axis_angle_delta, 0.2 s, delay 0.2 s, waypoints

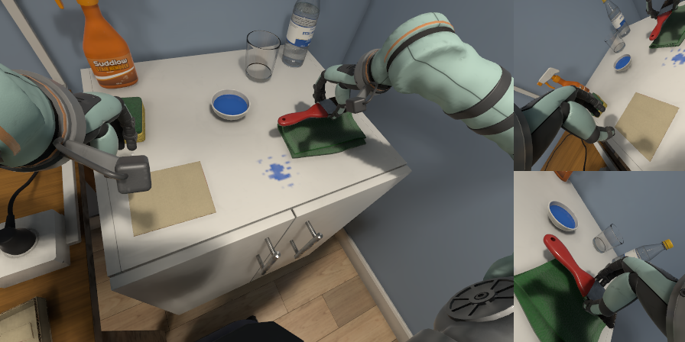R 504 -366 71, 3 -13 -99, 100 7 3, 35, tips 12 15 104, 18 62 105, 3 62 105. L 445 7 134, 2 -1 -100, -94 34 -2, 30, tips 13 -18 104, 18 -60 106, 3 -61 105. Camera 234 -38 391, 45 -33 -83, -41 -90 14

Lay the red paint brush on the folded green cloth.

right position: -1.9 -3.0 -3.5; rotation: -0.08 0.04 -1.00 6.0; gripper: 2.1; thumb: 0.1 2.1 -0.5; index: 0.0 -1.2 -0.2; middle: 0.0 -0.8 -0.2
left position: 0.0 0.0 0.0; gripper: 3.1; thumb: 0.0 0.0 0.0; middle: 0.1 -0.1 0.0
